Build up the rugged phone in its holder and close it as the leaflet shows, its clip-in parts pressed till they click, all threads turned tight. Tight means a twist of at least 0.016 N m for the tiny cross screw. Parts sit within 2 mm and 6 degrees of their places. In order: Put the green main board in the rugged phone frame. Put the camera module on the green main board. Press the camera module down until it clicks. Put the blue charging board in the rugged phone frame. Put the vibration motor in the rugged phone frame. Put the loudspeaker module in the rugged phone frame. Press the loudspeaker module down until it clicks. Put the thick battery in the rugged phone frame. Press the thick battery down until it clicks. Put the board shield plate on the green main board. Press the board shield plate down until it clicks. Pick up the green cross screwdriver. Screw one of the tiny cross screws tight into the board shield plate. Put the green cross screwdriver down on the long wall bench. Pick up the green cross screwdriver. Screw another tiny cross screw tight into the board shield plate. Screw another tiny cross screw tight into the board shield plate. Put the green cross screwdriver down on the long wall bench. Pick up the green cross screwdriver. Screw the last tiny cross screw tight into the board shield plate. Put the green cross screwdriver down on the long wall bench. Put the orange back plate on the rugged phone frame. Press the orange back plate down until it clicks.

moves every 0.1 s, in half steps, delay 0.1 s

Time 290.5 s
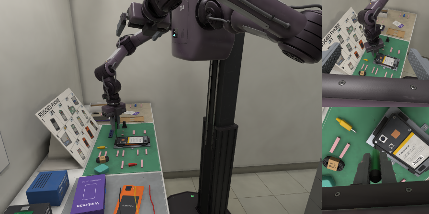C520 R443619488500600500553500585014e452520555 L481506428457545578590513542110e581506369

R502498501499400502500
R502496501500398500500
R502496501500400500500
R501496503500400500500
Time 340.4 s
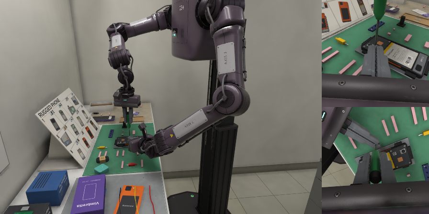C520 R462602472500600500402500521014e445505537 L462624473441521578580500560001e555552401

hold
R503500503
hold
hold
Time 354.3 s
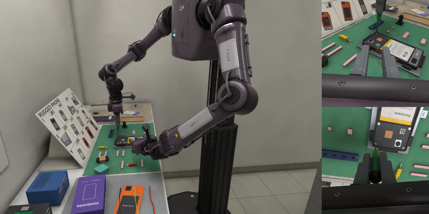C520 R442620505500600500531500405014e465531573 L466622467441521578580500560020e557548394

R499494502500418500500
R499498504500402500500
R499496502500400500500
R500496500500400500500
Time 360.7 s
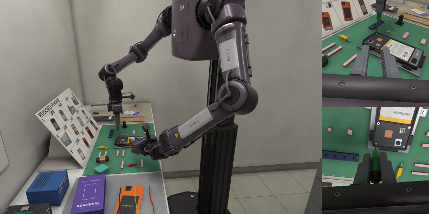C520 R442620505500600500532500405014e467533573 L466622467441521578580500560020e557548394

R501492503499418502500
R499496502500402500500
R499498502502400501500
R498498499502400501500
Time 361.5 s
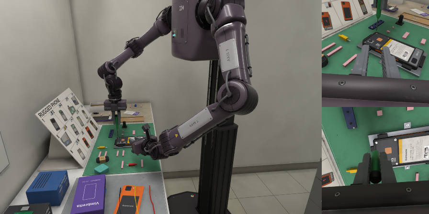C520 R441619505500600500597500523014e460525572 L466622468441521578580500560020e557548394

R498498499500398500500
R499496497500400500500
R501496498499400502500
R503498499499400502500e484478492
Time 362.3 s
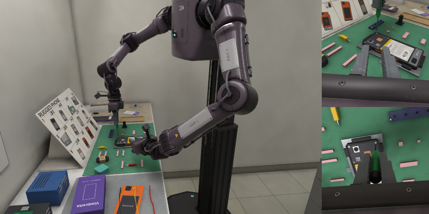C520 R441618504500600500477500597014e454517570 L467622467441521578580500560020e557548394

R503496499500400500500
R505498498500400500500 L502498501
R506498500499400502500
R506496500499398502500e485476488
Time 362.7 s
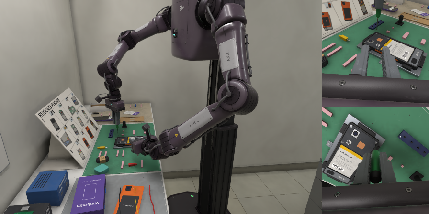C520 R441618503500600500421500562014e452514568 L466622468441521578580500560020e557548394

R504496500500398500500
R504496501500400500500
R506498502500404500500
R504502501500428500500
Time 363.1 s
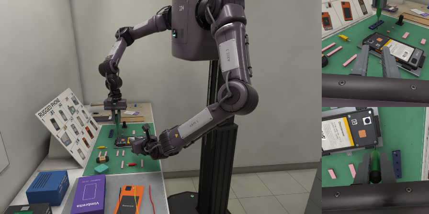C520 R442618503500600500402500480014e449508566 L466622467441521578580500560020e557548394

R504504501500454500500
R504504501500478500500
R500500500500494500500
hold
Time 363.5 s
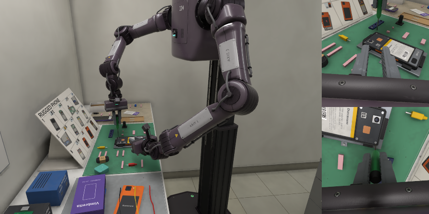C520 R442618503500600500409500459014e449507565 L466622467441521578580500560020e557548394

R502498501
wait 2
R502502501500506500500
R502506501500510500500
R502508501500508500500
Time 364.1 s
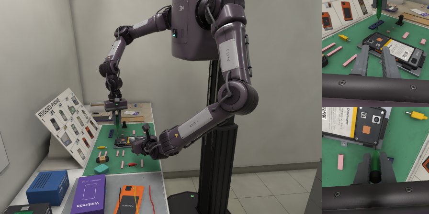C520 R442619503500600500408500461014e449507565 L467622467441521578580500560020e557548394

R502508501
R503506499
R503506499
R502504501
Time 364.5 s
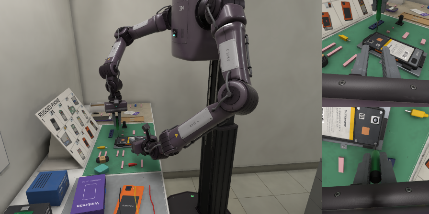C520 R442621503500600500407500464014e449509564 L466622467441521578580500560020e557548394

R504502501499506502500
R504502501499544502500
R500502500500584500500
R498502499501600498500
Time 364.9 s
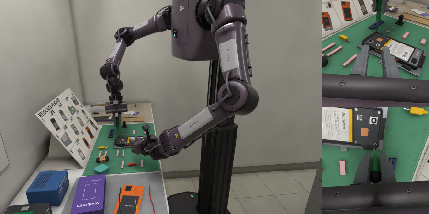C520 R442621503499600500401499487014e450511565 L467622467441521578580500560020e557548394

R499502502498604499500
R500502504497604501500
R499502504498604499500
R501502503500604500500e510518502
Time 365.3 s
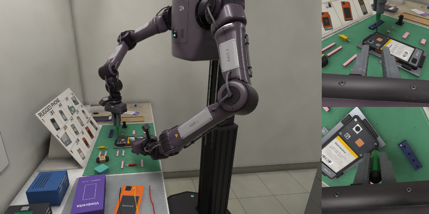C520 R441621503499600500421500561014e453516568 L467622467441521578580500560020e557548394

R501502503500604500500
R501502503500604500500
R502502505498604499500
R502502505498604499500
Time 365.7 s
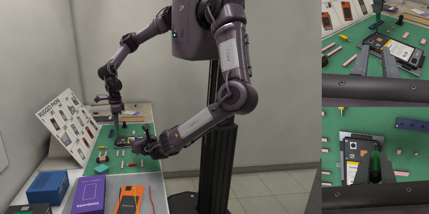C520 R441621504499600501478499598014e455519569 L467622467441521578580500560020e557548394

R502502505498604499500
R503502503500604500500
R503502503500604500500
R504502501500604500500
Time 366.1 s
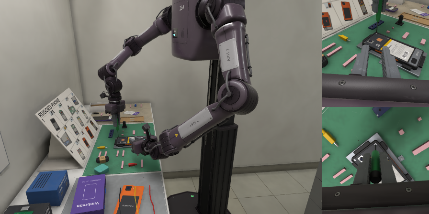C520 R441621505500600500562500578014e460525571 L467622468441521578580500560020e557548394

R503502503498604499500e512516502
R503502503498604499500
R504502501500604500500
R506502502499604502500
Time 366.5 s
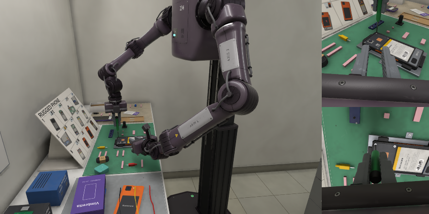C520 R441621505500600500598500520014e462527572 L467622468441521578580500560020e557548394

R506502500499606502500
R504502500500606500500
R504502500500604500500
R503502499500604500500e514516497
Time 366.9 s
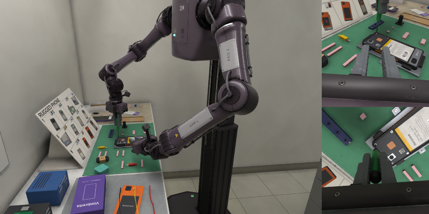C520 R442621505500600500577500436014e467533572 L467622467441521578580500560020e557548394

R503500499500596500500
R501494498500560500500
R502486501499514502500e490488503
R503486503499460502500e476472506
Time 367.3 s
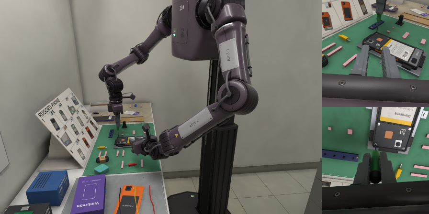C520 R442621504500600500531500405014e468534572 L466622467441521578580500560020e557548394

R500492504500418500500
R499496502501402498500
R499498502500400500500
R497498501500400500500
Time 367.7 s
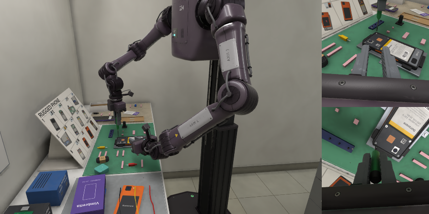C520 R442619505500600500580500440014e464529573 L466622468441521578580500560020e557548394

R497496501500400500500
R497496501500398500500
R498498499500398500500
R499498497500400500500e481478493
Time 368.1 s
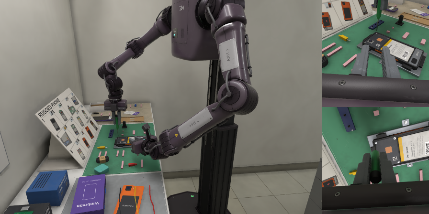C520 R441619505500600500599500514014e461525572 L466622468441521578580500560020e557548394

R501496498499400502500
R500496500499400502500
R501496498500400500500
R501496498500400500500
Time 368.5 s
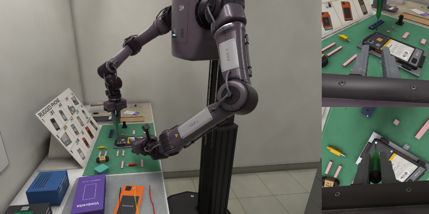C520 R441619505500600500561500579014e457521571 L466622467441521578580500560020e557548394

R501498496502398501500
R501498496500398500500
R501496496500400500500
R503496497500400500500
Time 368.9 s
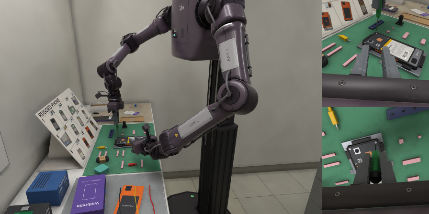C520 R441618504500600500487500599014e455517570 L466622467441521578580500560020e557548394

R507498498499400502500
R504498500500400500500
R504496500500398500500
R504496500500398500500
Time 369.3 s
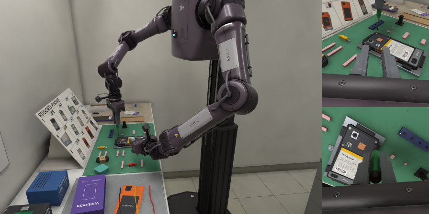C520 R441618503500600500421500562014e452513568 L467622468441521578580500560020e557548394

R504498500500400500500
R506496500500400500500
R506498502500404500500
R504502501500426500500
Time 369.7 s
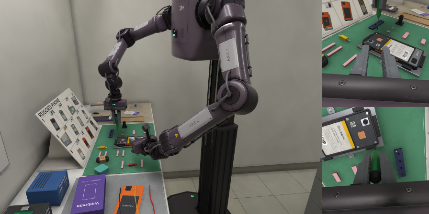C520 R442618503500600500401500489014e450509566 L466622467441521578580500560020e557548394

R504504501500454500500
R502504501500478500500
hold
hold
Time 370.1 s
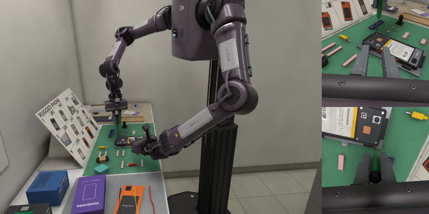C520 R442619503500600500409500459014e449509565 L466622467441521578580500560020e557548394

hold
R502502501500504500500
R502506501500506500500
R500506500
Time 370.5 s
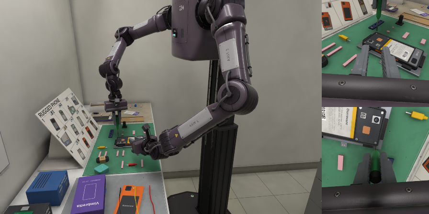C520 R442619503500600500408500461014e449509565 L467622467441521578580500560020e557548394

R502506501499502502500
R504506500
R504506501500500500500
R502504501
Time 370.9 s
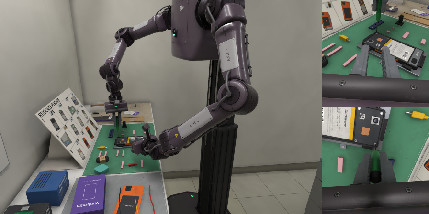C520 R442621503500600500407499462014e450510565 L466622467441521578580500560020e557548394

R502502501500508500500
R500502500500544500500
R498502499500584500500
R498502499500600500500
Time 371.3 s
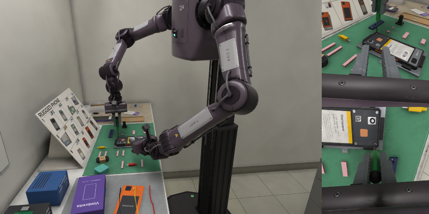C520 R442621503500600501400500495014e451512565 L467622467441521578580500560020e557548394

R499502502497604501500
R499502504497604501500
R497502501500604500500e511518506
R499502502500606500500
